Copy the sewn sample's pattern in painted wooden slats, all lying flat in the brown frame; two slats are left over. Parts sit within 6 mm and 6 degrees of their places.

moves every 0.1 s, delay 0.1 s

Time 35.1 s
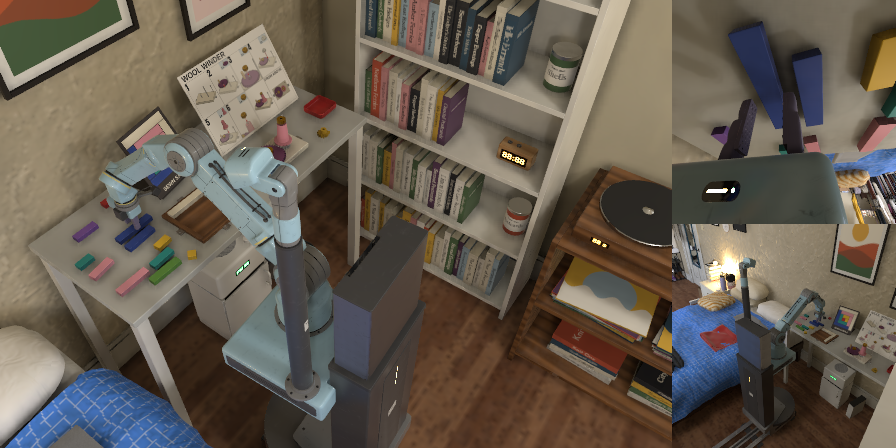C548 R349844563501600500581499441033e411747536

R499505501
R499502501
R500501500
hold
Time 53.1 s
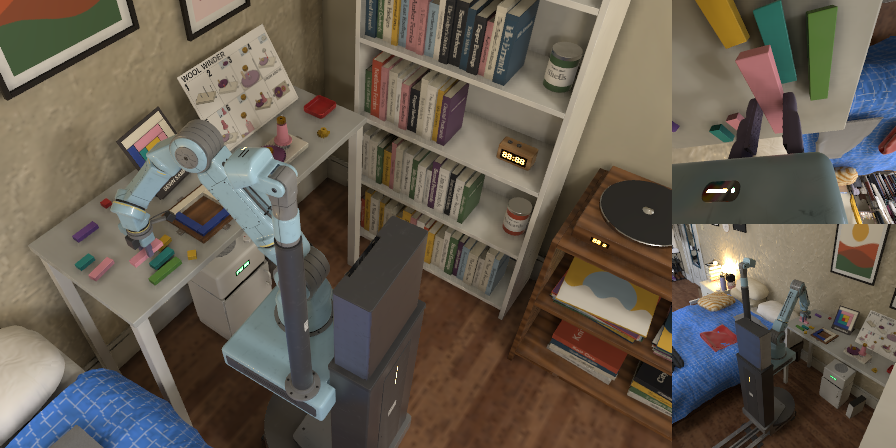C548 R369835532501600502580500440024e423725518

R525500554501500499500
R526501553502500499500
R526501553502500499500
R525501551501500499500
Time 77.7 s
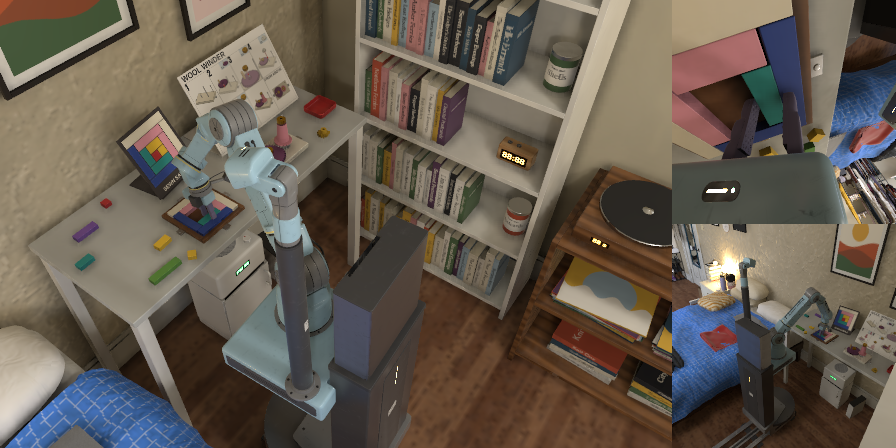C548 R406843572520597484578474443030e438732546

R499500501
hold
hold
hold
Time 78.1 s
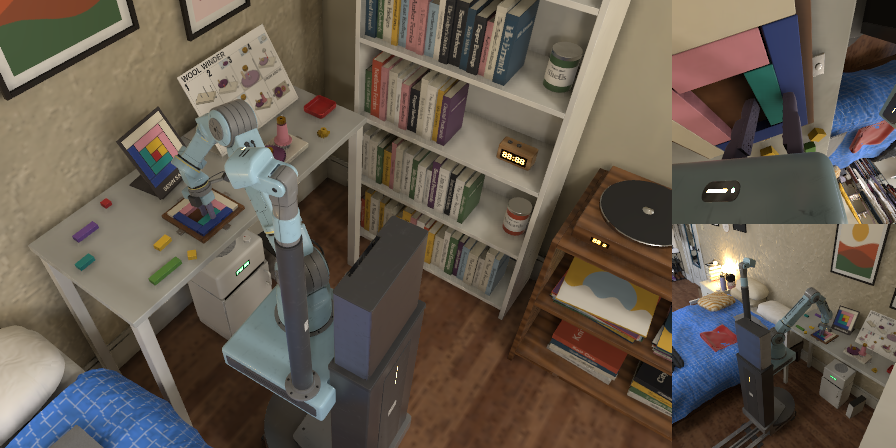C548 R406843572520597484578474443030e438732547

R500494500
R498488499
R489485495
R478486489501499501500
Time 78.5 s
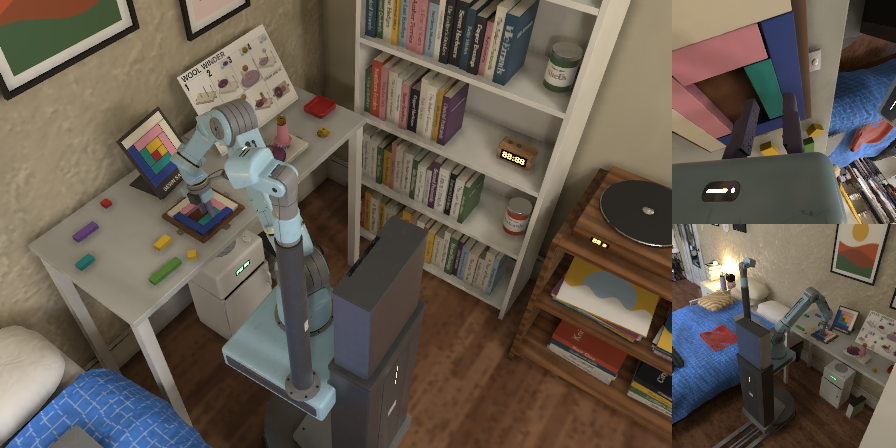C548 R405839572520597484578475443030e439731546

R469490484502499502500
R463495482502500503500
R458498479502500503500
R452499476502500503500
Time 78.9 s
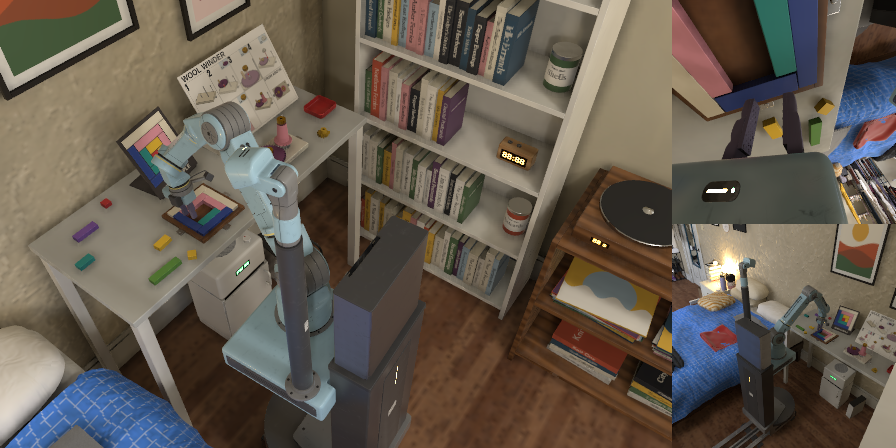C548 R391836565517598487579479443030e434730541

R449499473503500503500
R448500473503500504500
R446499472503499504500
R445500472503499504500
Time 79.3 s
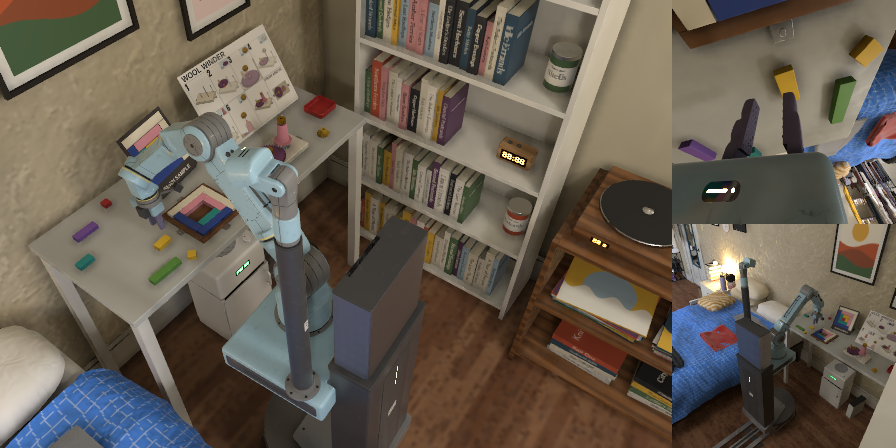C548 R368835554512599491580485442030e423734535

R445501473503500504500
R446501473503500504500
R449502474503500504500
R453502476502500504500
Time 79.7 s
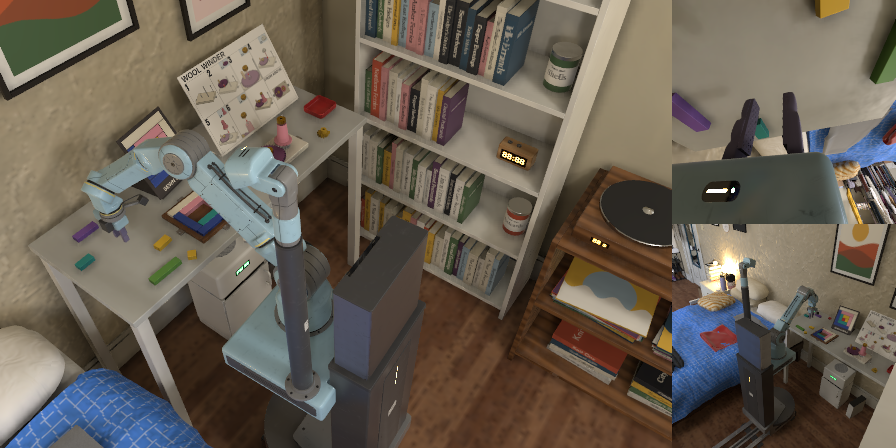C548 R342836540506600496581493442030e407744526

R456502478502499504500
R460504480502499503500
R466508483502500503500
R474512487
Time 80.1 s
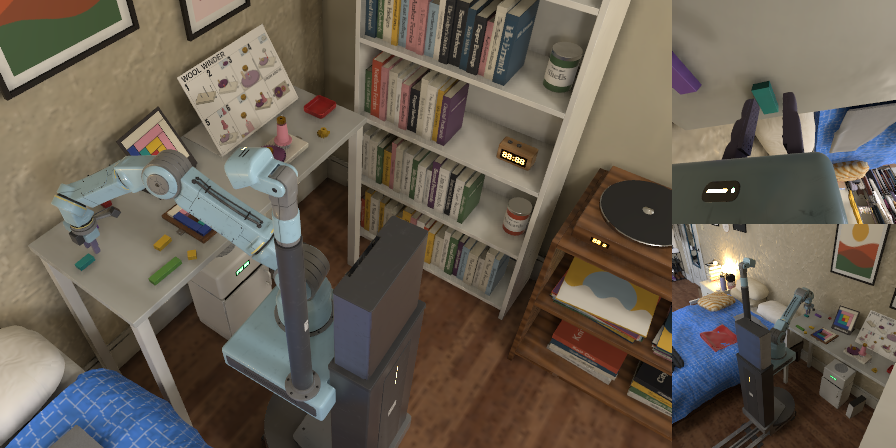C548 R326837533502600499582498442030e399751521

R486511493501500501500
R495508498
hold
hold
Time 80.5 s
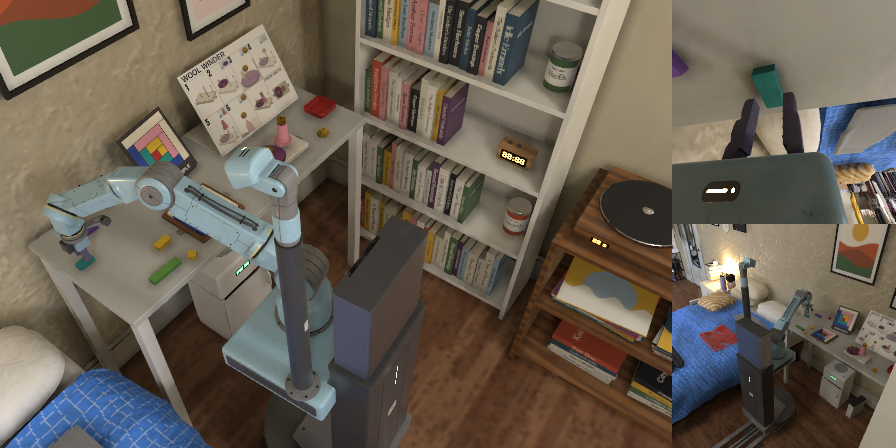C548 R320841530501600500582499442030e394758518

hold
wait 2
R500505500500500500503
R499509501500500501500
R499511501
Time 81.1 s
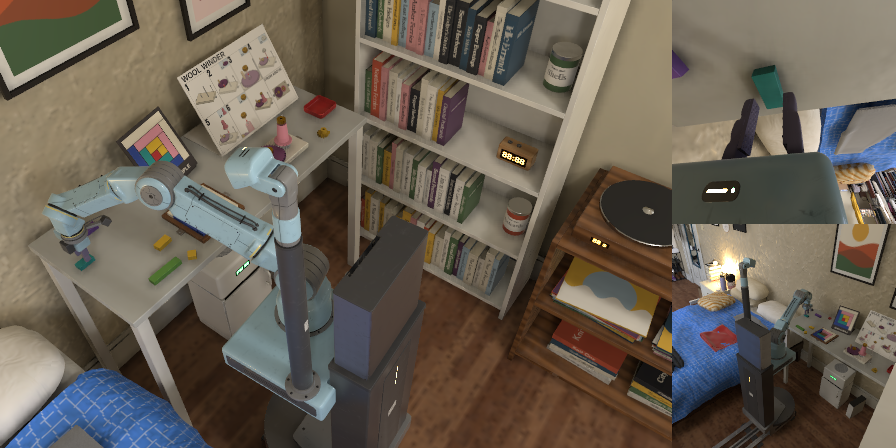C548 R320842530501600500582500442032e394758518

R500511500
R499509500
R499506501
hold
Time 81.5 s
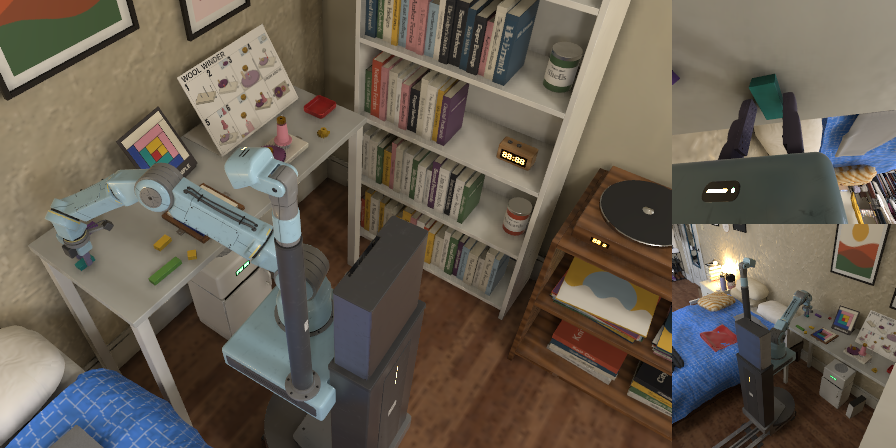C548 R320846530500600500582500442033e393760519

R500501500
hold
hold
R500500500501500500468
hold
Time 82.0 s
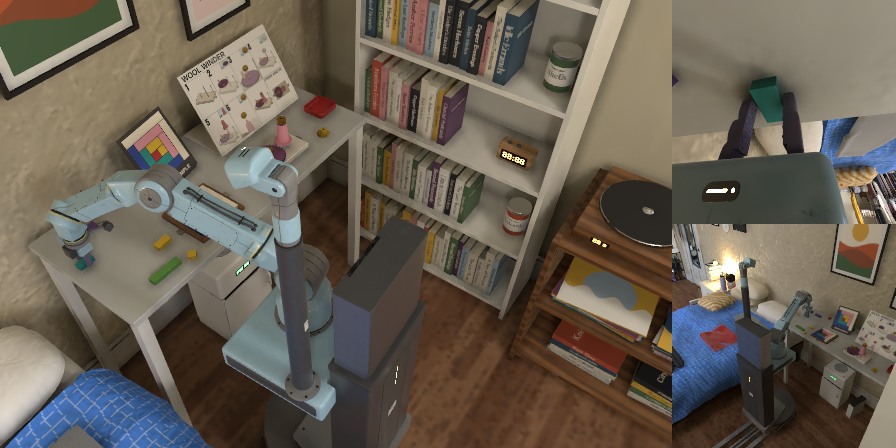C548 R320847530500600500582500442033e393761519

hold
hold
hold
hold
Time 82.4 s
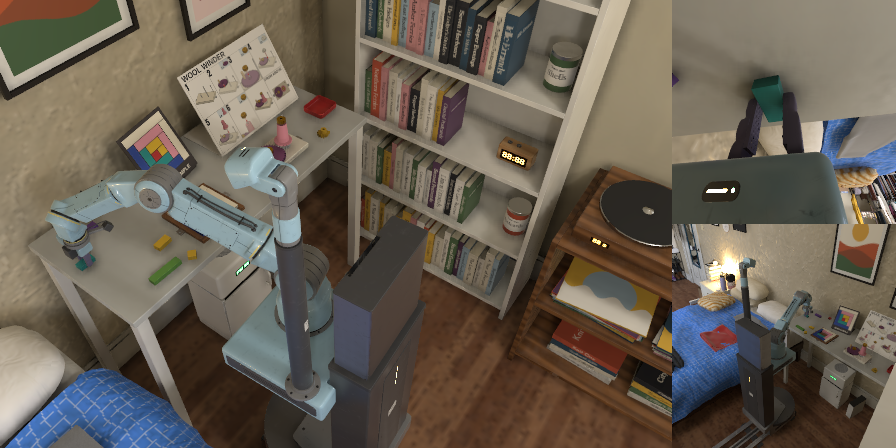C548 R320847530500600501582501442025e393760519

R500496500
R500489500
R505480503499504500500
R515473510499510499500
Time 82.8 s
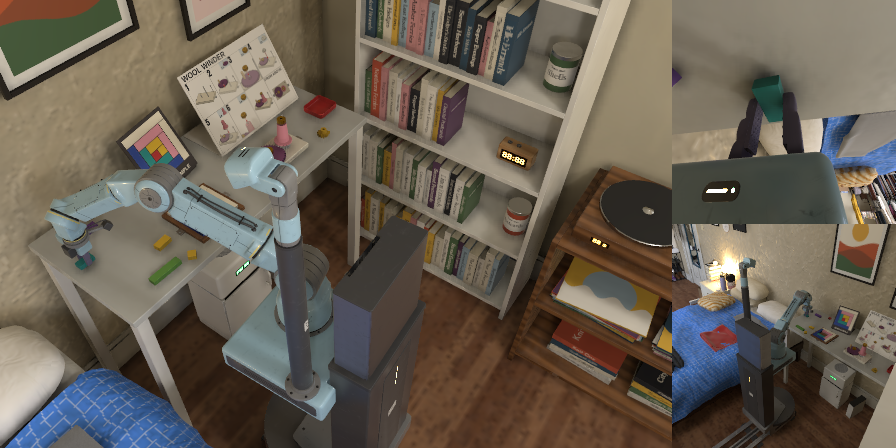C548 R320845530500600501582501442024e393759519

R526475517499517498500
R534486520499522498500
R540495525499526498500
R544498528499528497500
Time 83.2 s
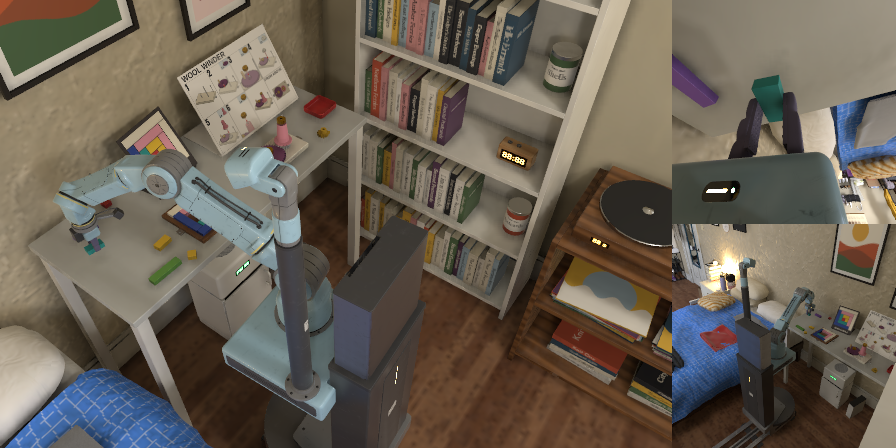C548 R330836537502600499566499425024e401748521

R548498529500530496500
R552498532500532496500
R553499533500533496500
R553500533500534496500
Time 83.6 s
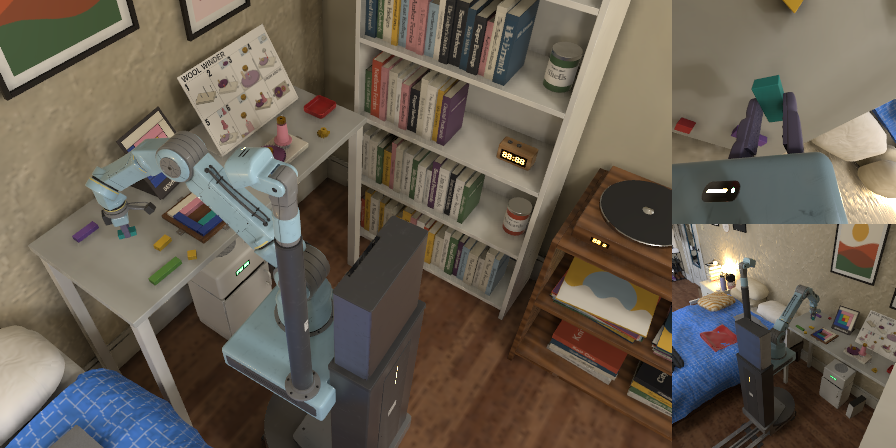C548 R351835549505600497526496404024e411739525

R551501531501533496500
R550501531501532496500
R547502529501529495500
R542502527501526496500
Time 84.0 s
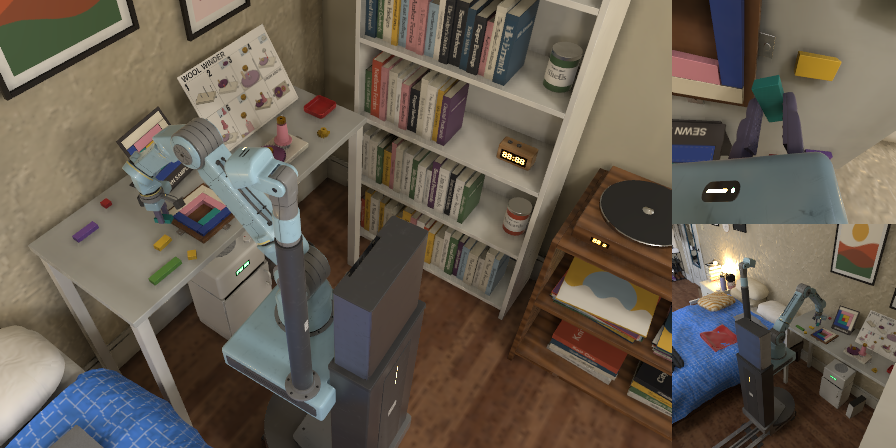C548 R373835563508599494476496403024e420732529

R537503523501523496500
R530504519501519497500
R519505512501513498500
R509506505
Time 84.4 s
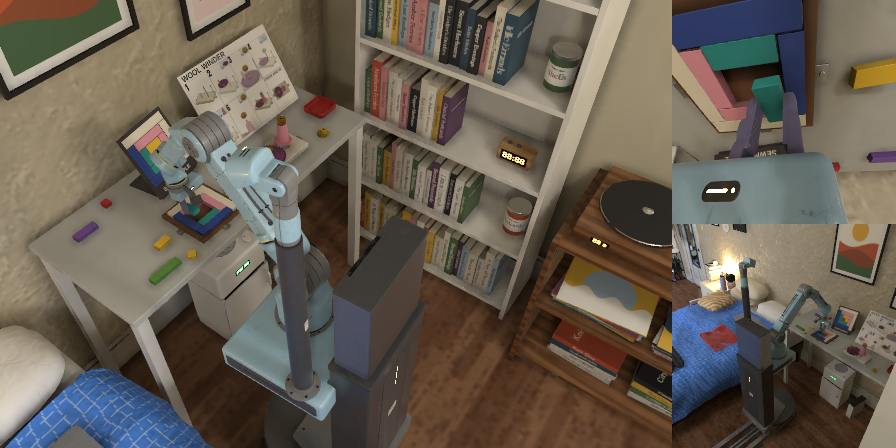C548 R390836573511599492444500417024e425731532

R501505501
hold
hold
hold
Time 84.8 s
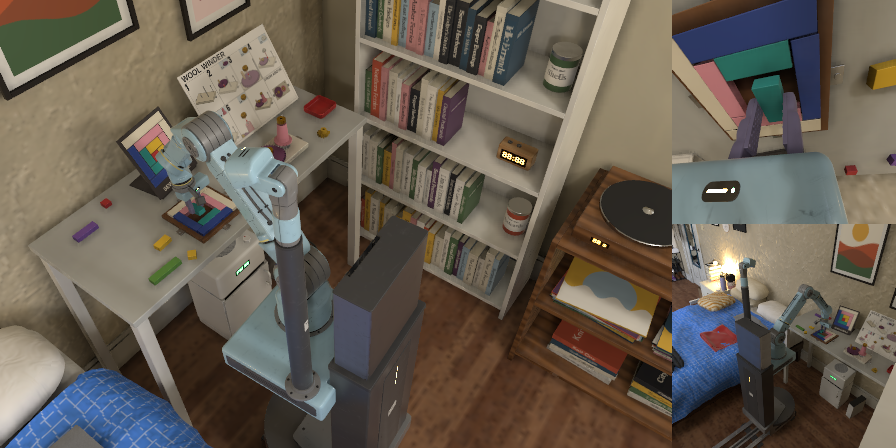C548 R392838574512599492440501420024e424732533

R500500500
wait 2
R500505500
R500510500
R499509501
R497505503
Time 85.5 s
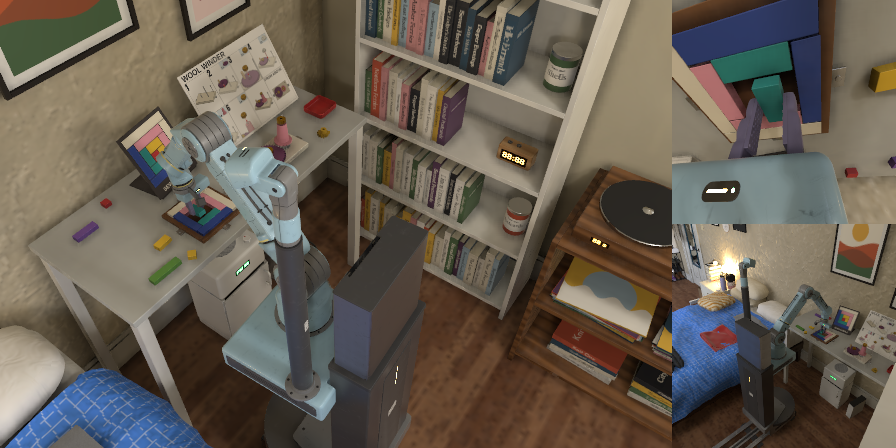C548 R392840574512599492440501420024e424733534

R498504502505500506500
R499506500509499511500
R501506499506500509500
R501507499502500504500
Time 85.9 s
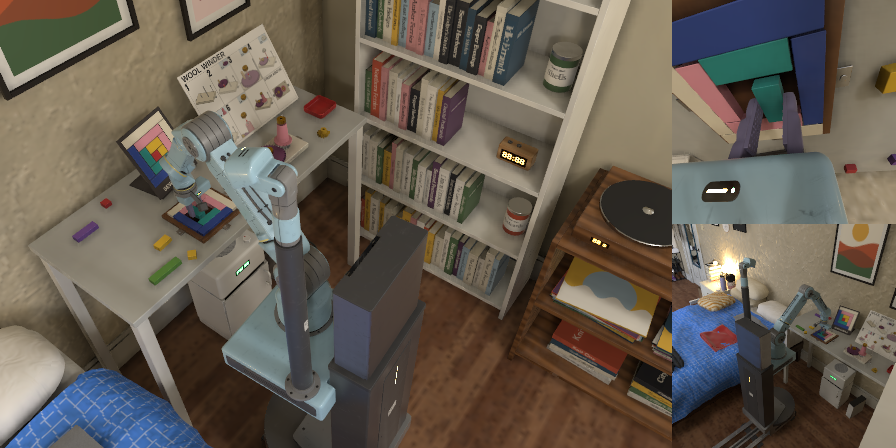C548 R391843575504600499441501420024e425732534

R501506500
hold
R500501500
hold
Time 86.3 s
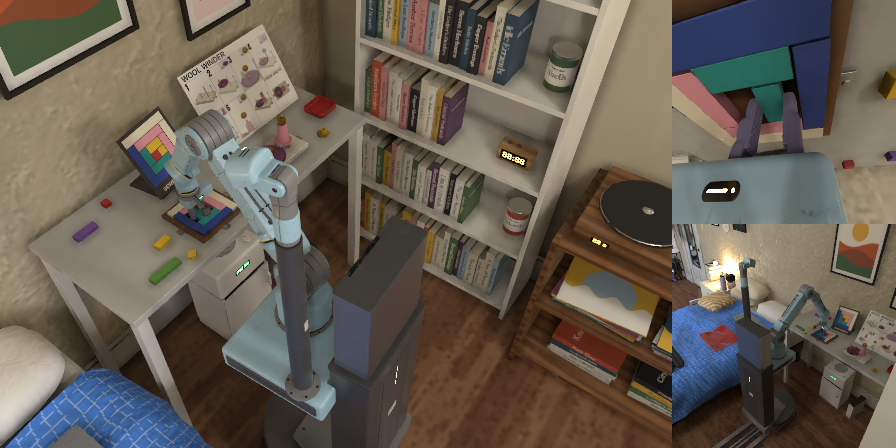C548 R391845575500600501441501420024e426732534

hold
hold
R500500500500500500510
R500500500500500500505
hold
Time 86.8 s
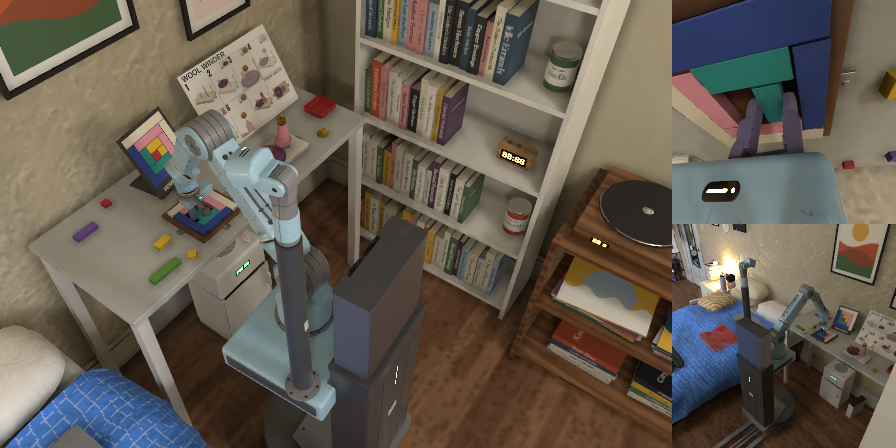C548 R391845575500600501441501420025e425732534

hold
hold
R499500499
R499497498494500504500e507499507
R500493499483500512500e521500523
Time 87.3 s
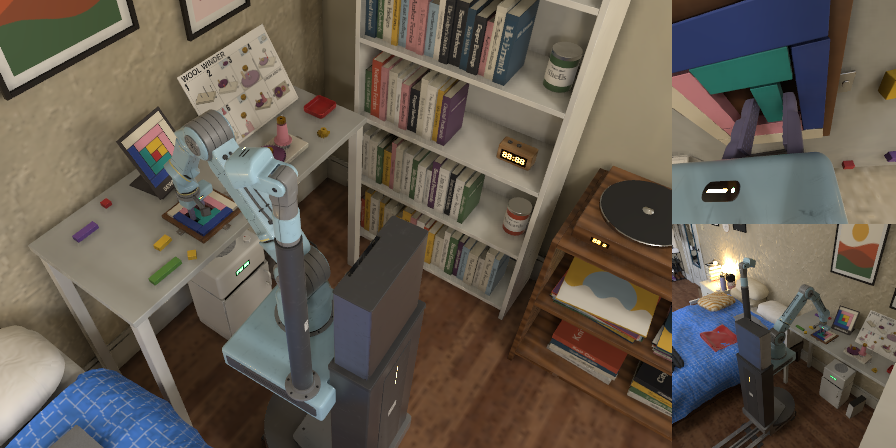C548 R391845574500600499441499419030e425732534

R500491500481500514500e524502526
R497494497489500509500e513502514
R494498492
R494500493
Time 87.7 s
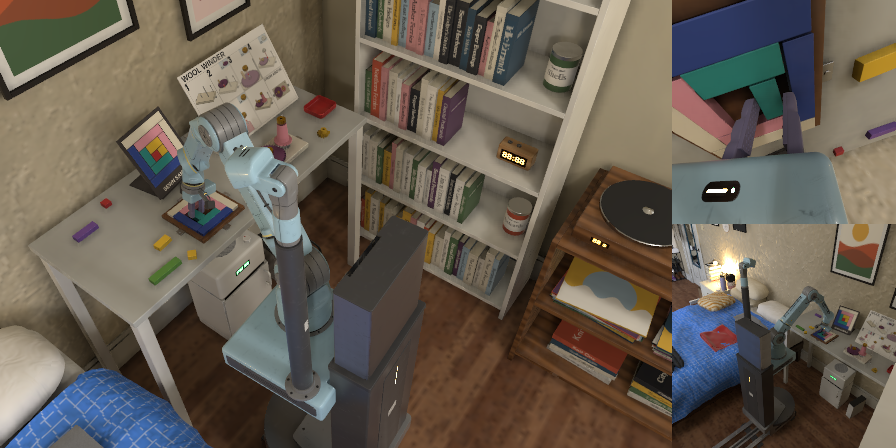C548 R390842573485597480443475422030e433732542

R496500495
R497500496
hold
R500500500
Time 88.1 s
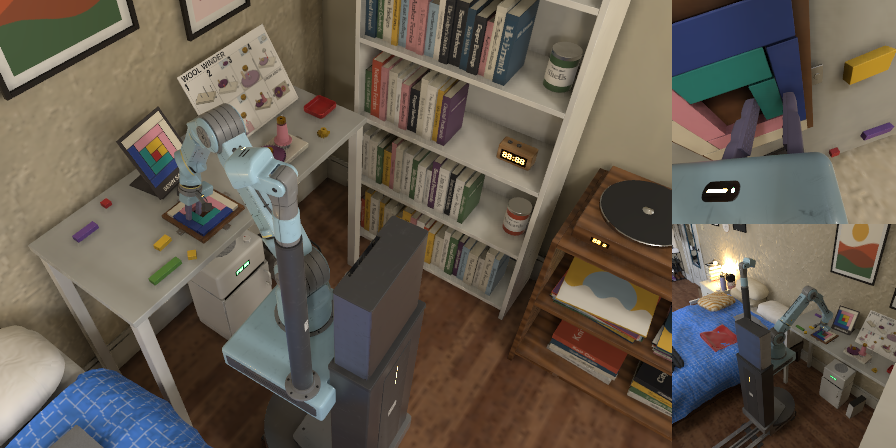C548 R388842571485597480443475422030e432732541

R501500501
hold
R501500501
hold
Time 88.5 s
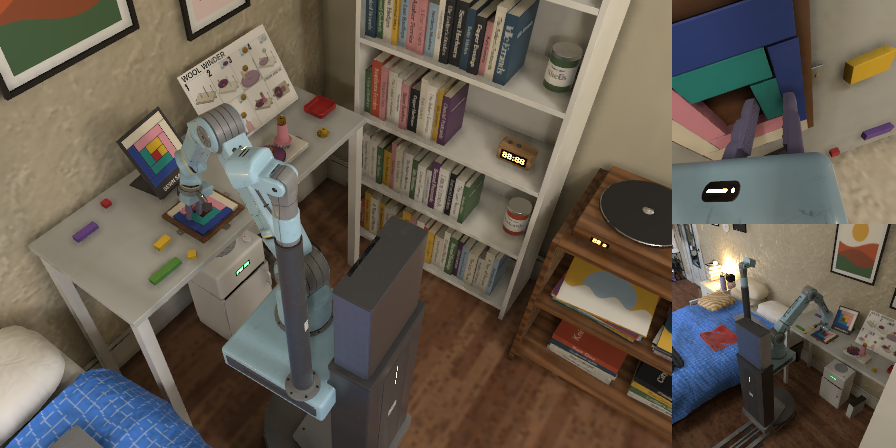C548 R389842571485597480443475422030e432732541

hold
R500494500
R500487500500499500500
R498484497502492501500
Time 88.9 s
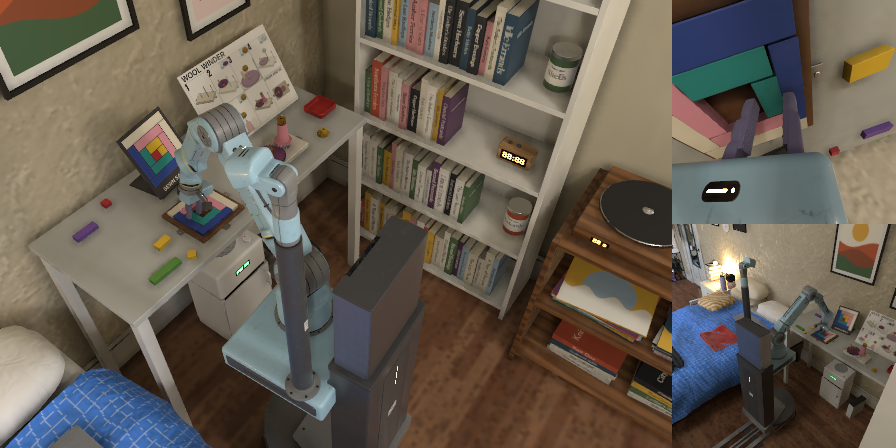C548 R389841571485597480443475422030e432731540

R495485492504484502500
R492490488506477502500
R490494485508472502500
R489497483508467502500
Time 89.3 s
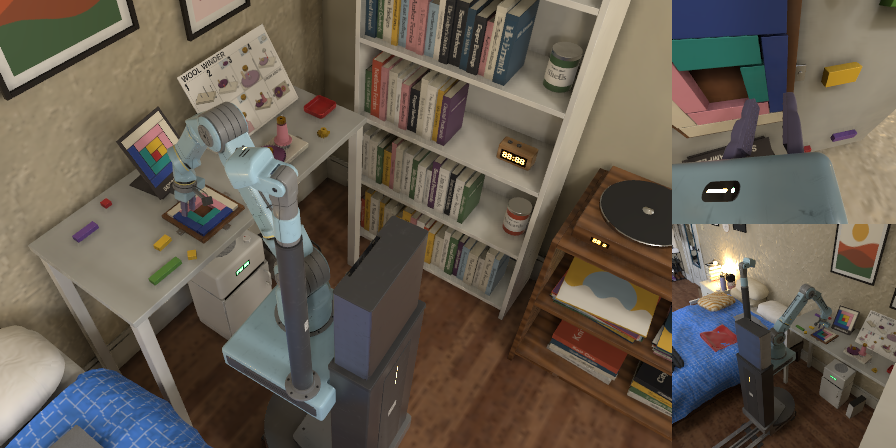C548 R386835568487598483466480408030e434728537

R488498481508464502500
R487499481509462502500
R487500481508461501500
R488501481507461500500
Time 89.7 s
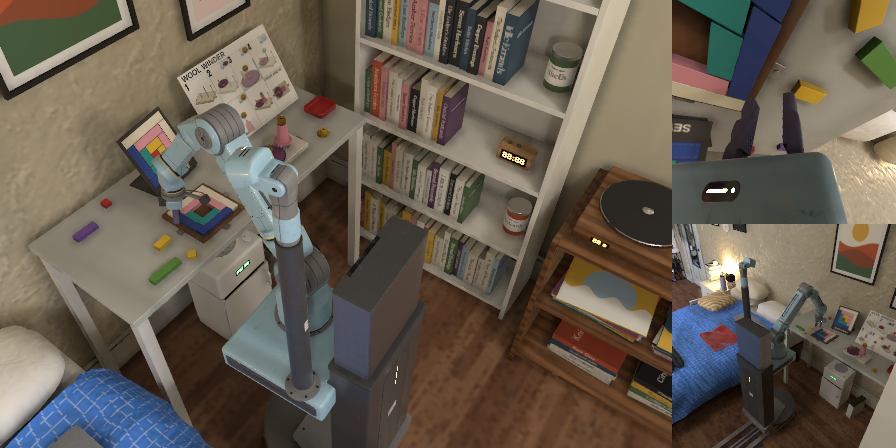C548 R381835560492599490520492402030e433726533

R488502481507462499500
R489502482506465499500
R489504484505469498500
R491509488504475498500
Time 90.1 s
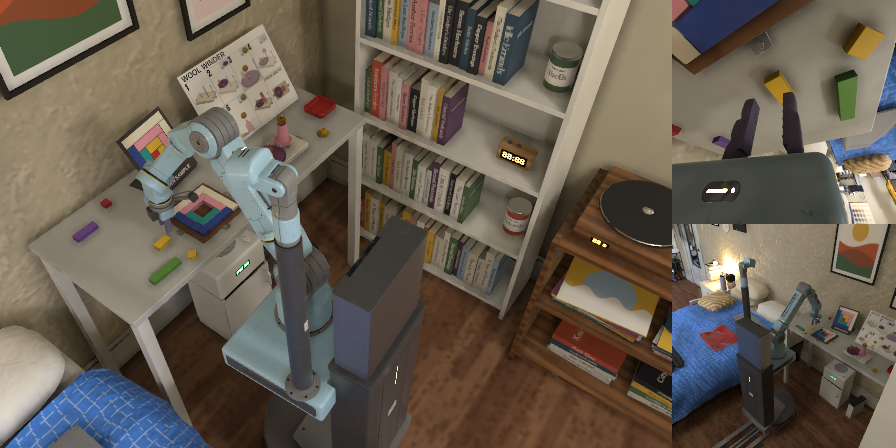C548 R375836551498600497573499431030e428726529

R493513490503480499500
R497511495501489499500
R499507498
R500503500
